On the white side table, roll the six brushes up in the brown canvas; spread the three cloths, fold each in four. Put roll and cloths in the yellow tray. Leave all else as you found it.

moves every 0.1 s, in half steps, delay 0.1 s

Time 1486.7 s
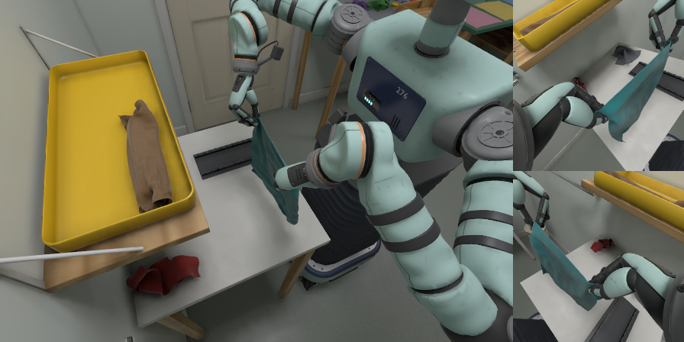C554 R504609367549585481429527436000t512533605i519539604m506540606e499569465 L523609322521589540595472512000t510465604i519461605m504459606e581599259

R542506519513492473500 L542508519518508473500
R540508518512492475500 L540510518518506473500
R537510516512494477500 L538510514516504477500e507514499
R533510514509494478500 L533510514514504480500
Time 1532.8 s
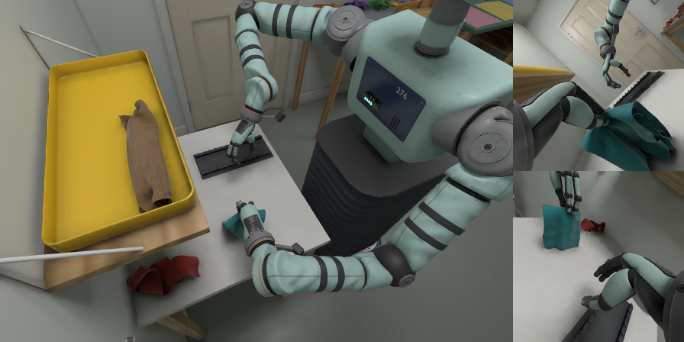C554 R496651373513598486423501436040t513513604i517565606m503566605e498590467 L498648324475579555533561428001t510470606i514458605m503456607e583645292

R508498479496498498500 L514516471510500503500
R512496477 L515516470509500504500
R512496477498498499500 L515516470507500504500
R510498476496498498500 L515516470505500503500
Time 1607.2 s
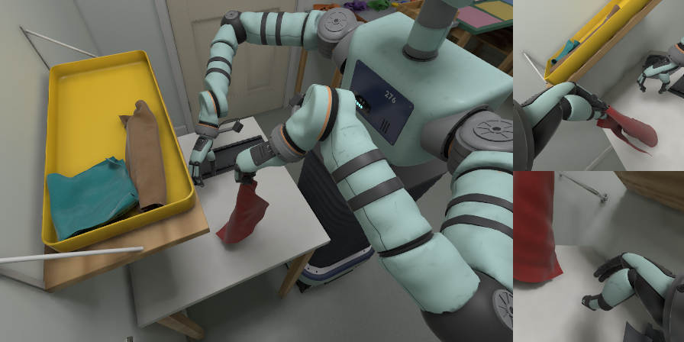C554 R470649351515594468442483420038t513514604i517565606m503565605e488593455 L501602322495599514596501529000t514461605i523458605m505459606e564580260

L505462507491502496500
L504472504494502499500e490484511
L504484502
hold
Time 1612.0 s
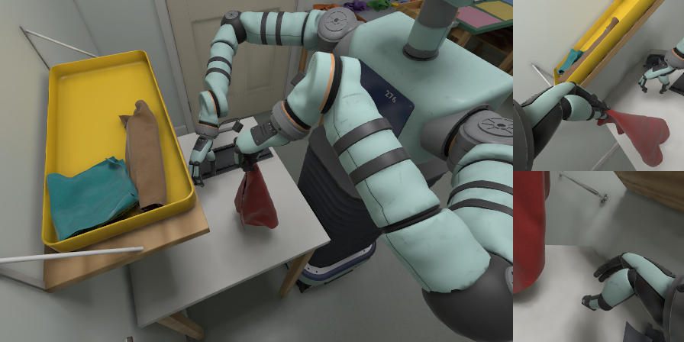C554 R470649351515594468442483420038t513514604i517565606m503565605e488593455 L501595323497600509596500528000t514461605i523458605m505459606e561571263

hold
hold
hold
hold
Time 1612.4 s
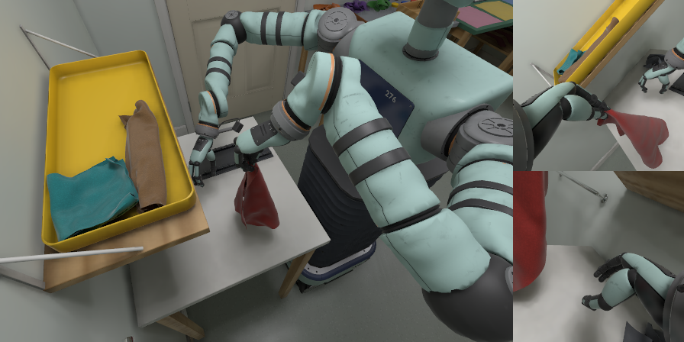C554 R470649351515594468442483420038t513514604i517565606m503565605e488593455 L501595323497600509596500528000t514461605i523458605m505459606e561571263

hold
hold
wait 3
R505498503496504498500t500502500i500498500m500499500 L502498501496496498500
R508498506495508497500t500507499i500495499m500498499 L501498503494494495500
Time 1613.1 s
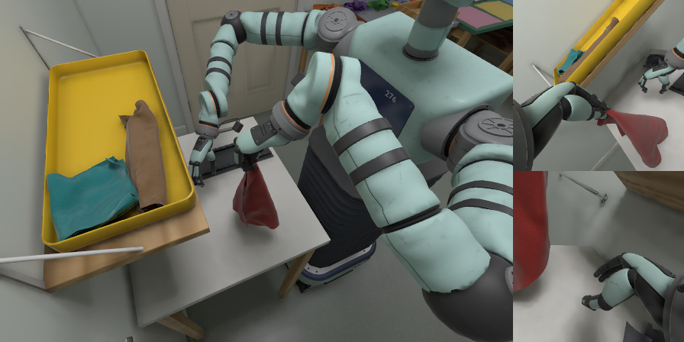C554 R470649351515594468442483420038t513514604i517565606m503565605e488593455 L501595323497600509596500528000t514461605i523458605m505459606e561571263

R510498507493510496500t500502500i500498500m500499500 L500496504494492495500
R512498508489514495500t500499500i500501500 L498496504492490494500
R515500510488516492500 L497496505490490493500
R516500513488518492500 L497496505488488492500
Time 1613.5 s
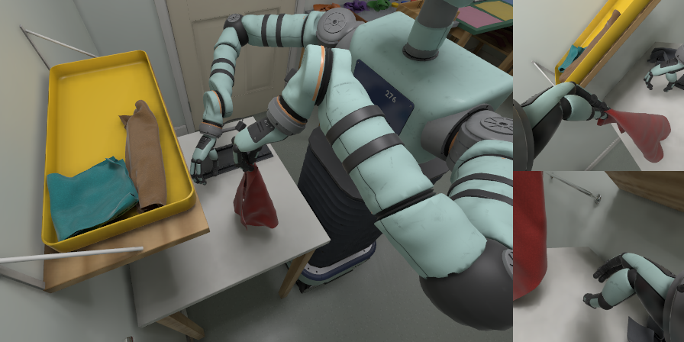C554 R472649353516591462435480426033t513517604i517562605m503564605e490598458 L501595323501600503594498534000t514461605i523458605m505459606e559567266

R516500513486520493500 L497496505487486491500
R518502513484522492500 L497496505487486491500
R521502513482522491500 L496496507486486488500
R521500513483524489500 L496498507484484487500
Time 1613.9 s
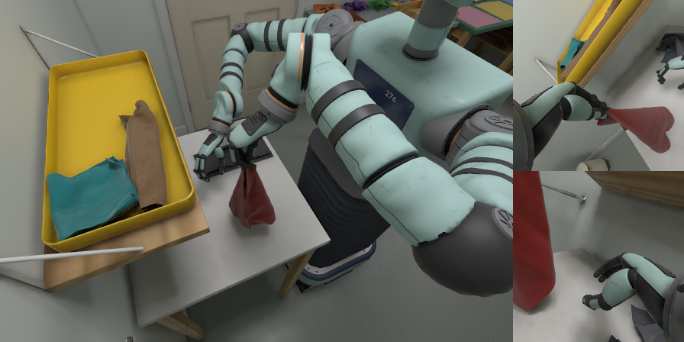C554 R475649355515586450424478439036t513515604i517564605m503564605e495607464 L500595324508599494590495543000t514461605i523458605m505459606e555559272

R521500515483526489500 L495498506484482487500
R521502515480526490500 L496496504484482487500
R522502513480526490500 L496496504484482487500
R524502514480528490500e548560511 L495498506483482489500
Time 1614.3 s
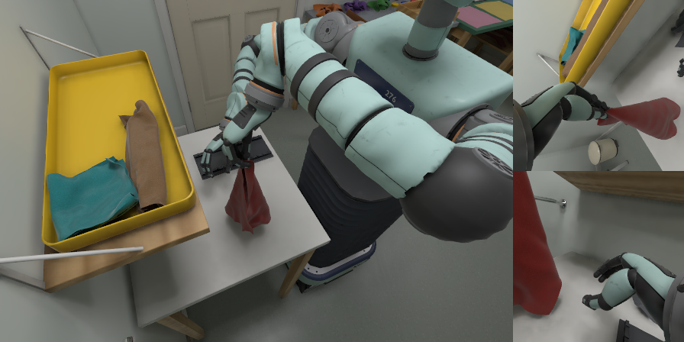C554 R479650358511577437412477458036t513515604i517564605m503564605e504619469 L498595325520597484583492556000t514461605i523458605m505459606e551550282

R524504514481528488500 L495498506483482489500
R522502513481526488500 L496498504484482487500
R523502512480526490500 L496498504484484487500e486476560
R523502512482526491500 L496498504484484487500
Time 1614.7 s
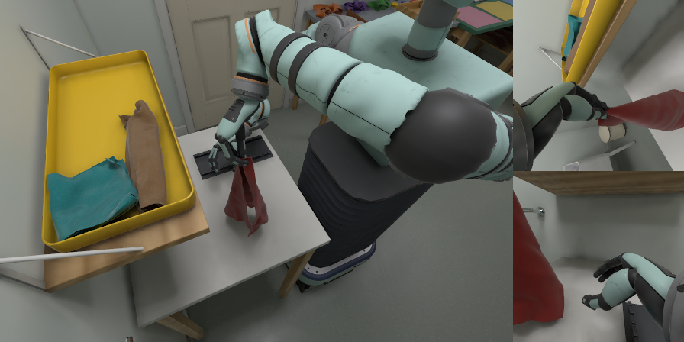C554 R483650361502566425404481481036t513515604i517564605m503564605e515632472 L497595326532592476573492568000t514460605i523458605m505459606e547544294

R523502512482526491500 L497496505485484490500e489478566
R521502511482526491500 L496496504485484490500
R521500511485524490500 L496498503485486490500
R520500510487520491500 L496498503487486491500
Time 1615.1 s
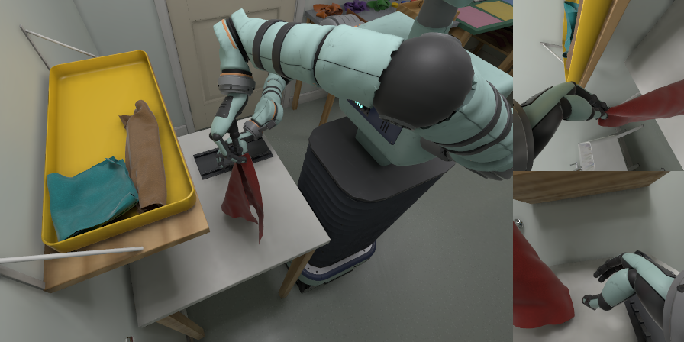C554 R487651364491555417401488503036t513515604i517564605m503564605e530644471 L496595327544585470563494577000t514460605i523458606m505459606e545539308

R516500508486518493500 L496498503488486492500
R516502508487518494500 L498500504490488493500
R517500506489516495500e540520487 L499500502490492493500
R513498504491514496500 L498498499491494496500
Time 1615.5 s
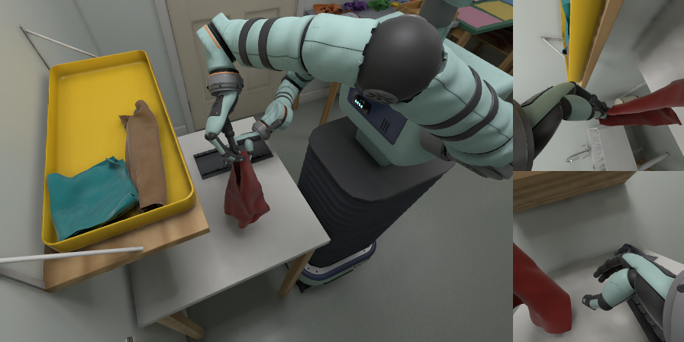C554 R490651366481547414402495518036t513515604i517564605m503564605e543651468 L495595328553578468554498584000t514460605i523459605m505459606e543539319

R510498503493510496500 L501498498e497502519
R508500502495508497500 Le500498509
R506498501
hold
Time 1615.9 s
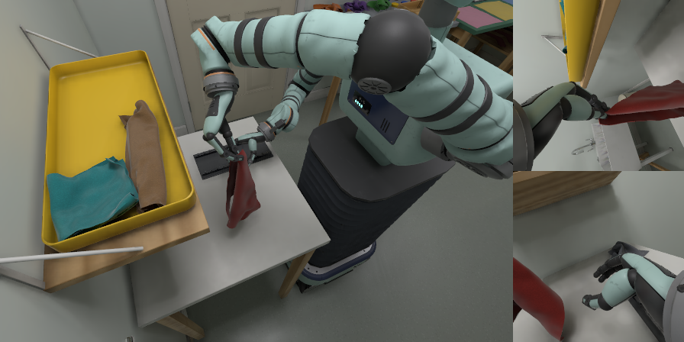C554 R492651367475542413404499527036t513515604i517564605m503564605e549654466 L494595328556576466552500586000t514460605i523459605m505459606e542540323

hold
hold
hold
hold
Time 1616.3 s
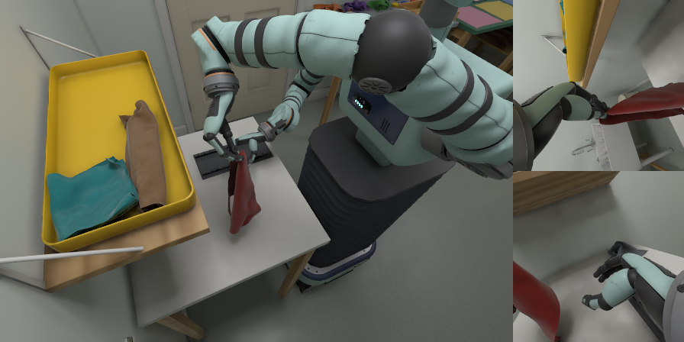C554 R492651367475542413404500527036t513515604i517564605m503564605e550654466 L494595328556576466552500585000t514460605i523459605m505459606e542540323

R504498497
L505498498
hold
R503496499 L504496497
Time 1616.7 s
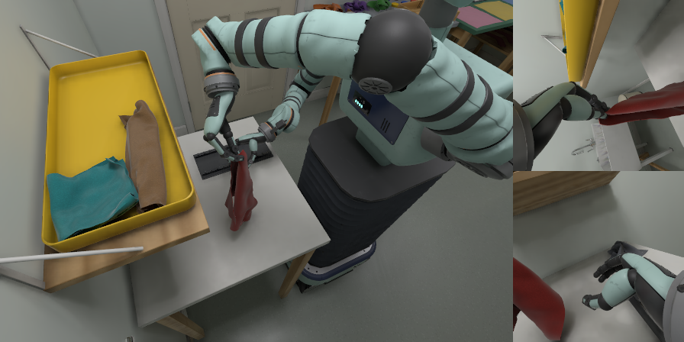C554 R492651367475542413404500527036t513515604i517564605m503564605e550654466 L494595328556576466552500585000t514460605i523459605m505459606e543540323

hold
hold
hold
hold
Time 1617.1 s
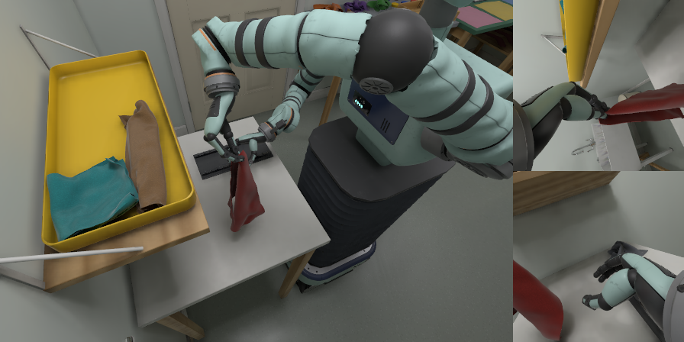C554 R492651367475542413404500527036t513515604i517564605m503564605e550654466 L494595328555576466552500585000t514460605i523459605m505459606e543539323

hold
hold
hold
hold
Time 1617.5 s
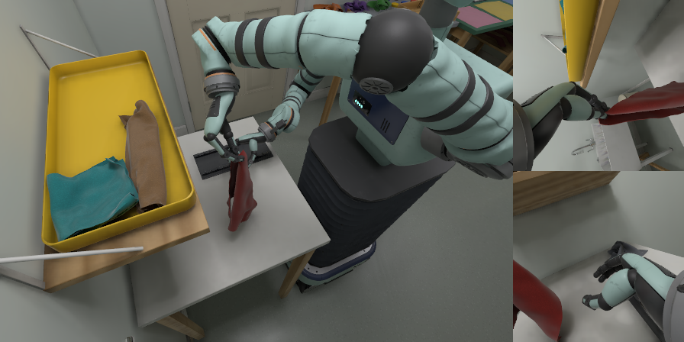C554 R492651367475542413404500527036t513515604i517564605m503564605e550654466 L494595328555576466552500585000t514460605i523459605m505459606e543539323

hold
hold
hold
hold
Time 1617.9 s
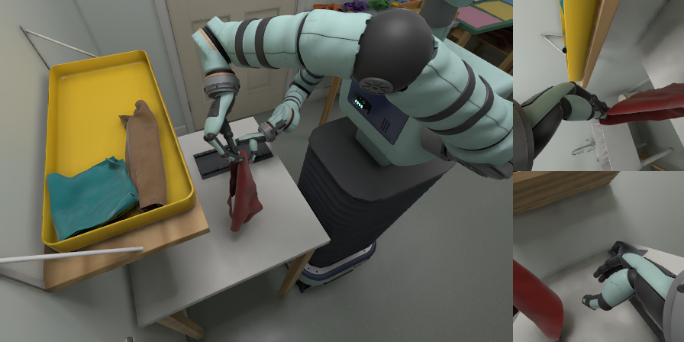C554 R492651367475542413404500527036t513515604i517564605m503564605e550654466 L494595328555576466552500585000t514460605i523459605m505459606e543539323

hold
hold
hold
hold
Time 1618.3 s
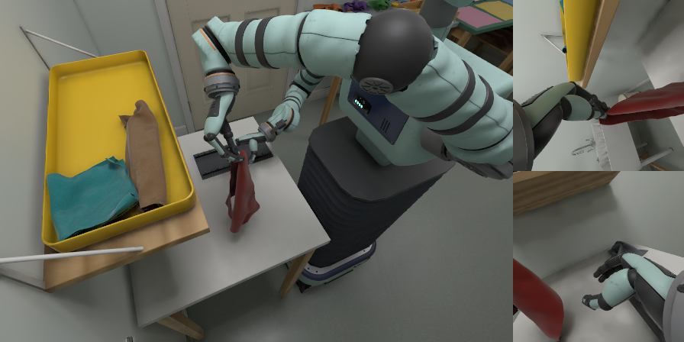C554 R492651367475542413404500527036t513515604i517564605m503564605e550654466 L494595328555576466552500585000t514460605i523459605m505459606e543539323

hold
hold
hold
hold
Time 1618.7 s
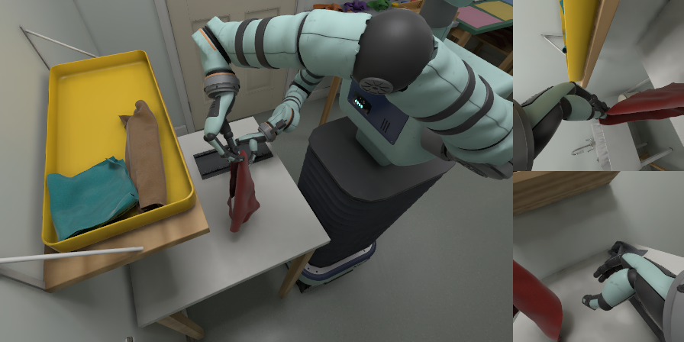C554 R492651367475542413404500527036t513515604i517564605m503564605e550654466 L494595328555576466552500585000t514460605i523459605m505459606e543539323

hold
hold
hold
R510494494498502499500t500502500i500499500m500499500
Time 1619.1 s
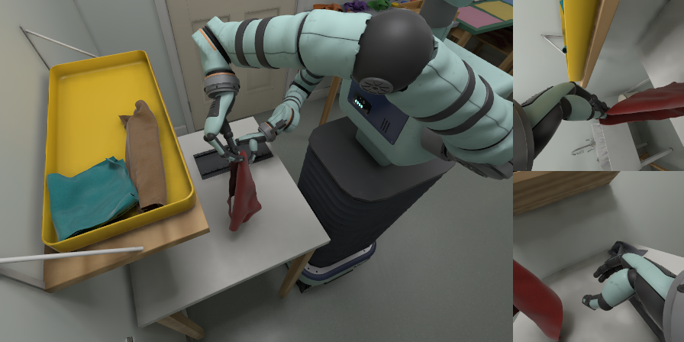C554 R492651367475542413404500527036t513515604i517564605m503564605e550654466 L494595328555576466552500585000t514460605i523459605m505459606e543539323

R517492488t501507499i500495499m500498499
R522492482497504501500t500502500i500498500m500499500
R524492479496506503500t500499500i501500500
R529490474495506502500
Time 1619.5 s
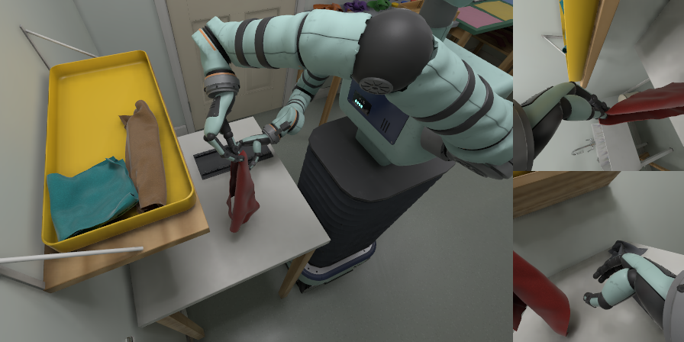C554 R496650364473541413405500530030t513519604i517561605m503563605e553656462 L494595328555576466552500585000t514460605i523459605m505459606e543539323

R529490472495506502500i500501500e525516463
R530490470495508502500e523514462
R529490470495508502500
R527490469495508502500
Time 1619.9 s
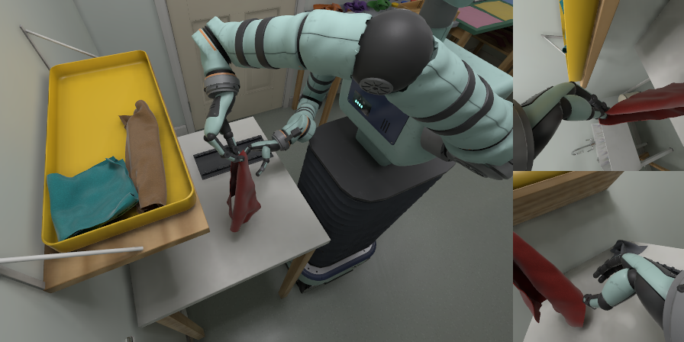C554 R501649358467537413406500535034t513516604i518562605m503563605e559660454 L494595328555576466552500585000t514460605i523459605m505459606e543540323

R523492467495506502500
R519492467496506503500t500504500i500497500m500498500
R517494466496508503500t500501500i500499500m500499500
R516494463495508502500t500505500i500497500m500498500e512504457
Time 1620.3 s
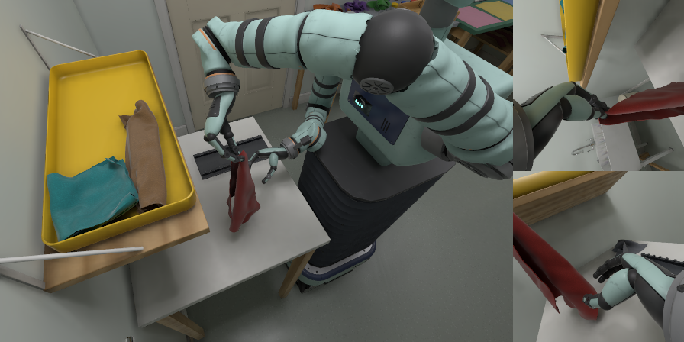C554 R506647351462533414409500541031t513517604i518561605m503562605e565662445 L495595328555576466552500585000t514460605i523459605m505459606e543539323

R517494462495508502500t500499500i500501500m501500500e508504457
R515494461495508502500m500501500
R514494462496508503500m500501500
R512494466496508503500
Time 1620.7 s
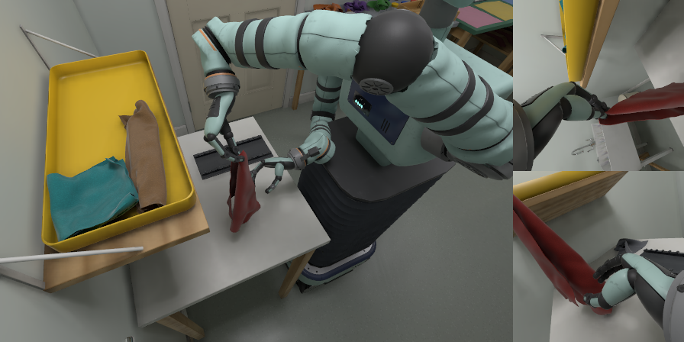C554 R508646342456529415411500547031t513518604i518561605m504562605e569662435 L494595328555576466552500585000t514460605i523459605m505459606e543540323

R511496470496506503500e494498468
R508496475496504503500e482500478
R506496483497504501500e484500483
L502498501
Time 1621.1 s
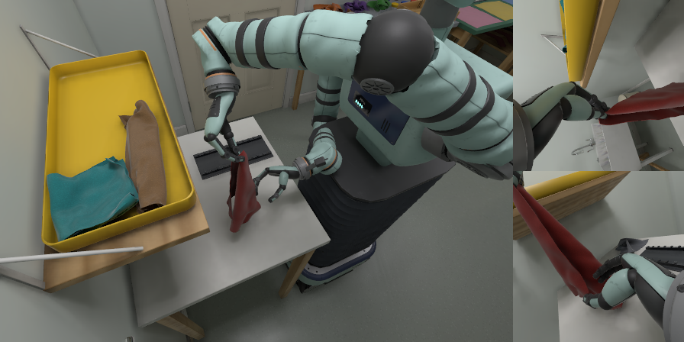C554 R510646336451526417414500551032t513517604i518561605m503562605e569662427 L495595327555576466552500585000t514460605i523459605m505459606e543539323

R504498497
hold
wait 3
R499498502
hold
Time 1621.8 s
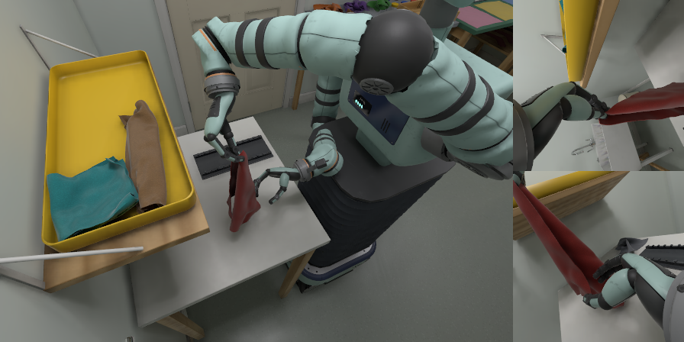C554 R510646336451526417414500551032t513517604i518561605m503562605e568662426 L494595328555576466552500585000t514460605i523459605m505459606e543540323

hold
hold
R499498497t500502500i500499500m500499500
R497500492t501507499i500495499m500497499e480500495
R495502488t500503500i500498500m500499500e472500493
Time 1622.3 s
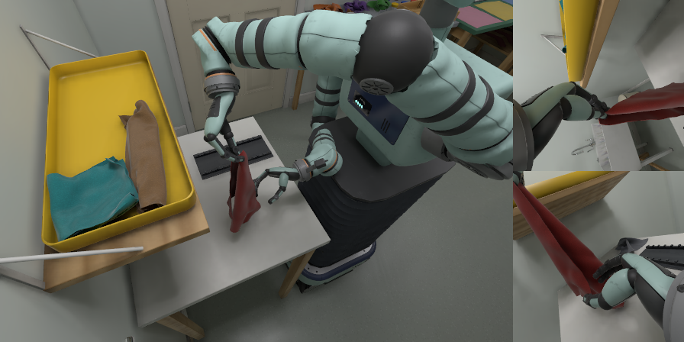C554 R510646335451526417414500551032t513517604i518561605m503562605e567662426 L495595328555576466552500585000t514460605i523459605m505459606e543540323

R493502487t500499500i500501500e476500490
R492502485i500502501e481500488
R492502485
R492502485
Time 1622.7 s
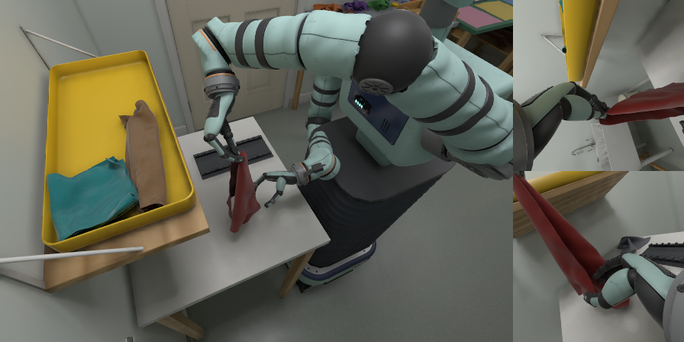C554 R508647333451526417414500551029t513519604i518560605m503561605e562662424 L494595328555576466552500585000t514460605i523459605m505459606e543540323

R492502485e477498488
R493500487e471498490
R493500487e477498493
R496500491e486498493
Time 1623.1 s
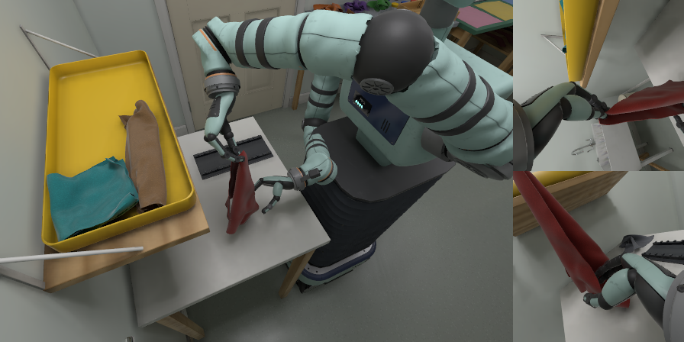C554 R505648329451526417414500551030t513518604i518560606m503561605e558662422 L495595328555576466552500585000t514460605i523459605m505459606e543540323

R498498495
hold
R502498501499500502500
R502498501t500502500i500496499m500497500
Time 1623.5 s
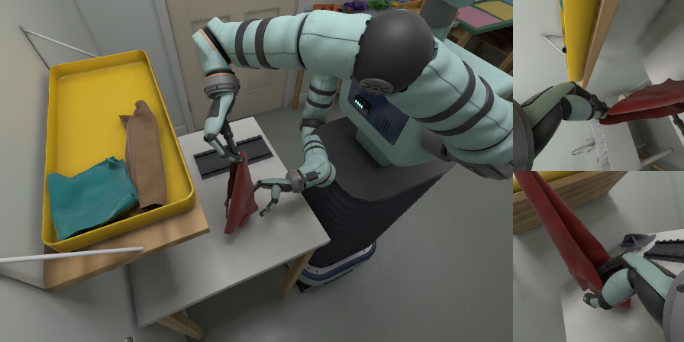C554 R504648328451526417414500551030t513518604i518560606m503561605e557661420 L495595328555576466552500585000t514460605i523459605m505459606e543539323

Rt500504500i500494499m500495500
Ri500494500
Rt500504500m500495500
Ri500496500m500495500
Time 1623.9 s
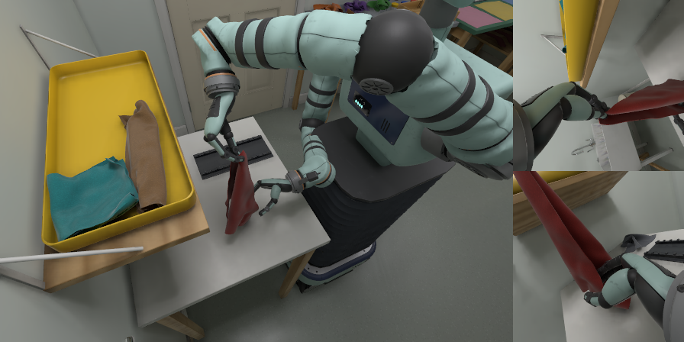C554 R504649328450526417414500551023t513521604i518555605m503557605e556661421 L494595328555576466552500585000t514460605i523459605m505459606e543539323

Rt500503500i500495500m500495500
Rt500503500i500495500m500495500
Rt500503500i500495500m500495500
Rt500503500i500495500m500495500
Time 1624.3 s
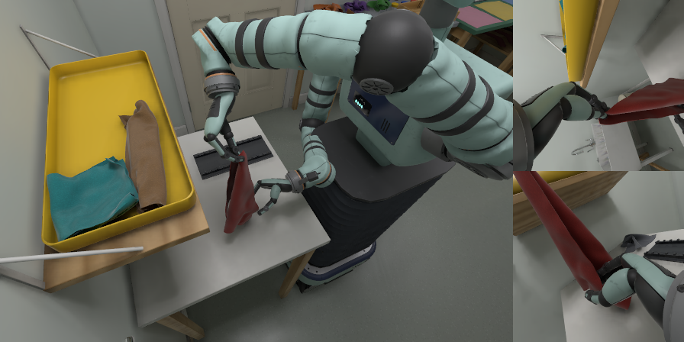C554 R504649328450526417414500551014t513524604i518550605m504551605e556661421 L495595328555576466552500585000t514460605i523459605m505459606e543539323

Rt500503500i500495500m500495500
Rt500504500i500494500m500495500
Ri500494499m500495500
Rt500504501i500494499m500495500
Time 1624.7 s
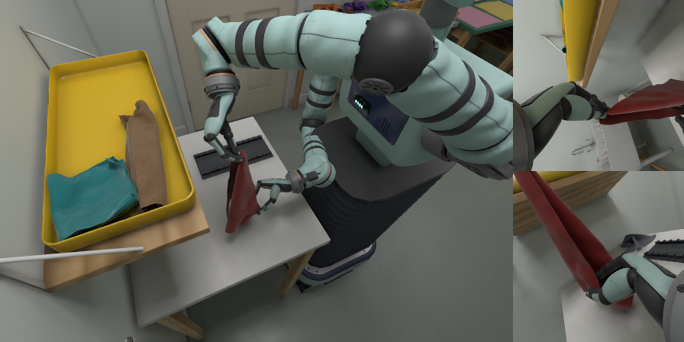C554 R504649328450526417414500551005t513527604i518545606m504545605e556661421 L494595328555576466552500585000t514460605i523459605m505459606e543539323

Rt500504501i500495499m500495500
Rt500505500m500495500
Rt500507500
Rt500509499
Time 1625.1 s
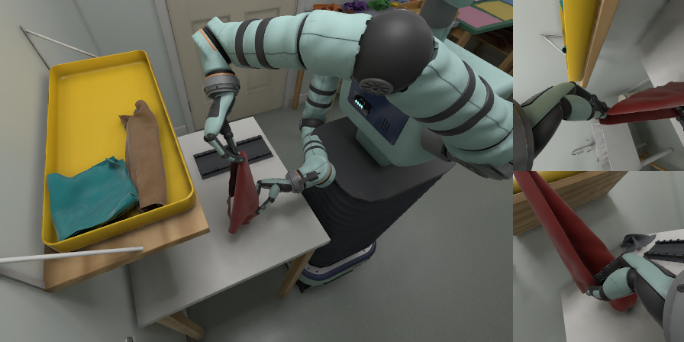C554 R504649328450526417414500551000t513530605i518541605m503540606e556661421 L494595328555576466552500585000t514460605i523459605m505459606e543539323

Rt500508497m500497498
Rt501515495i499491497m501495497
Rt502522491i498487494m501492495
Rt502523490i497486493
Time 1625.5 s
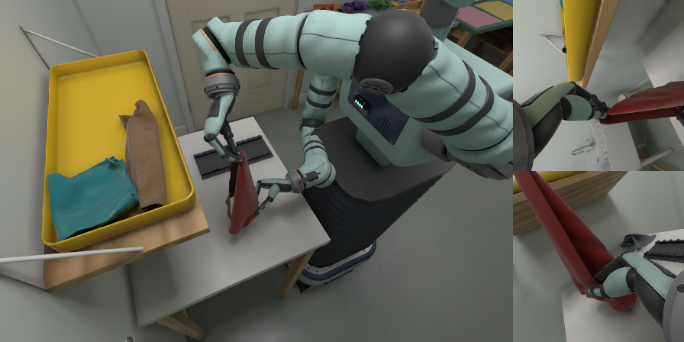C554 R504648328450526417414500551000t513532606i519541605m503539606e556661421 L495595328555576466552500585000t514460604i523459605m505459606e543539323

hold
hold
Ri497487494
hold
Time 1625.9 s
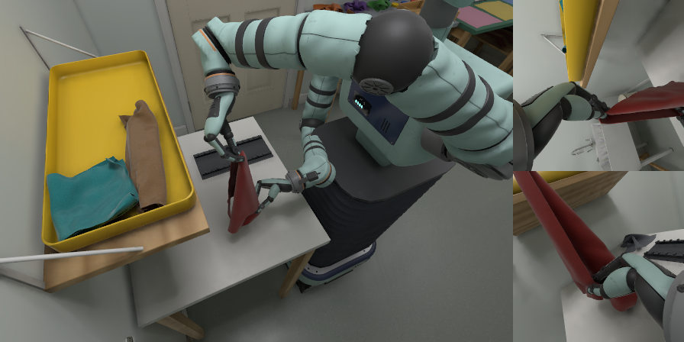C554 R504648328450526417414500551000t514533605i519541605m504539606e556661421 L495595328555576466552500585000t514460604i523459605m505459606e543540323

R500498500
hold
hold
R502496501
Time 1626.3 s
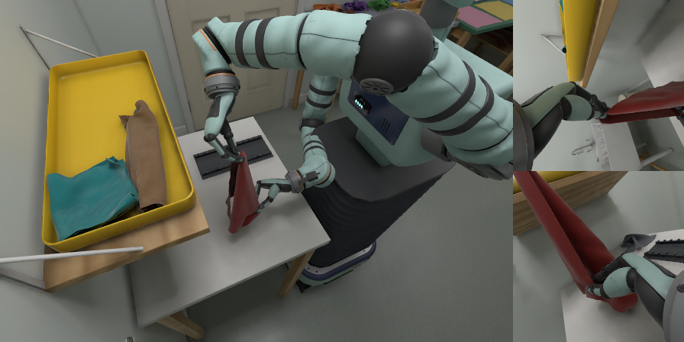C554 R504649328451526417414500551000t513533605i518541605m504539606e556661421 L495595328555576466552500585000t514460604i523458605m505459606e543540323

hold
R502498501
hold
hold
hold
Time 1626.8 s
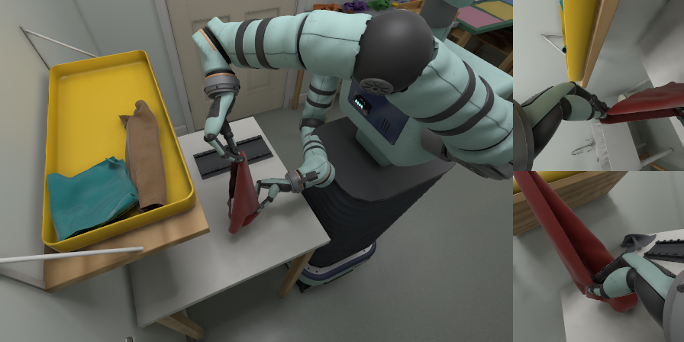C554 R504648328451526417414500551000t513533605i518541605m504539606e556661421 L495595328555576466552500585000t514460604i523458605m505459606e543539323

hold
hold
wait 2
R501494507504496500500 L504494497506498501500
R500488513506492501500 L506492492512498504500
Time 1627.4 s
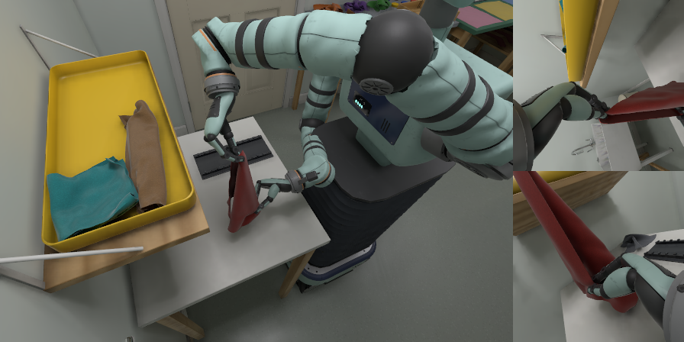C554 R504649328450526417414500551000t513533605i518541605m504539606e556661421 L495595328555576466552500585000t514460604i523459605m505459606e543540323

R498486517508490502500 L506490487514498507500
R497484519510488503500 L508490484518496509500
R497480523513486502500 L509490482521494511500
R496478527514484503500 L509490482526496511500
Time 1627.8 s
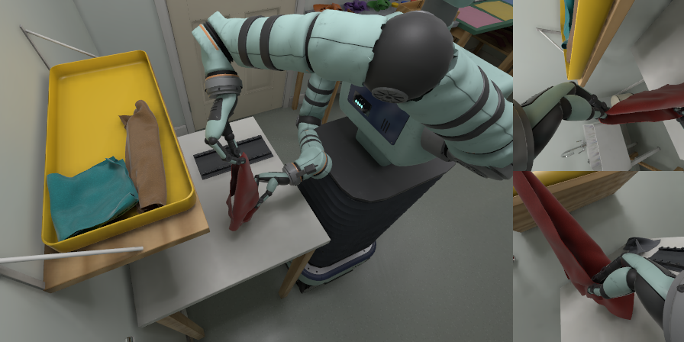C554 R504646331457531415410496544000t513533605i518541605m504539606e553662426 L495594325552582476550493586000t514460604i523459605m505459606e545537315

R496476527514484503500e465496534 L510490480526496511500
R496476527514484503500 L510490480525494512500
R495476524514484503500 L509492482525494512500
R496478522513484504500 L510494485524496510500
